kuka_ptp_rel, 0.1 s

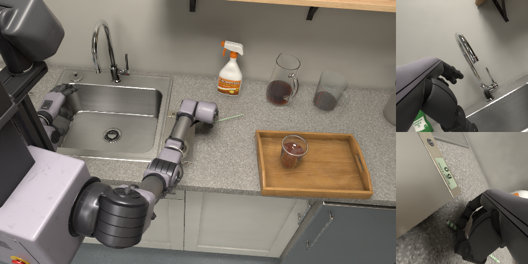R joints 43 -3 51 1 -53 -35, 726 -252 1, 16 -29 -94, 87 49 0, 0, tips 16 38 108, 21 53 109, 5 44 69, -11 40 61, -27 38 55. L joints -7 -10 129 -4 -40 0, 515 244 156, 71 -5 -71, -70 -13 -70, 96, tips 15 12 123, 26 -105 124, 5 -106 125, -16 -106 122, -40 -102 103. Torso joints 518. Base. Camera -219 -440 1083, 62 16 -77, 29 -96 4

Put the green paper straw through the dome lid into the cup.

R: PTP_REL {A1 -0.30, A2 -0.03, A3 1.39, A4 -0.05, A5 -1.11, A6 0.03}
R: GRIP(0.3)
R: SET_thumb({thumb_x -0.8, thumb_y -1.7, thumb_z 0.8})
R: SET_index({index_x 0.0, index_y 1.0, index_z 1.1})
R: SET_middle({middle_x 0.0, middle_y 0.0, middle_z -1.0})
R: SET_ring({ring_x 0.0, ring_y 1.0, ring_z 0.1})
R: SET_little({little_x 0.0, little_y 1.0, little_z -1.3})
L: PTP_REL {A1 -0.05, A2 0.00, A3 0.03, A4 0.01, A5 0.00, A6 -0.01}
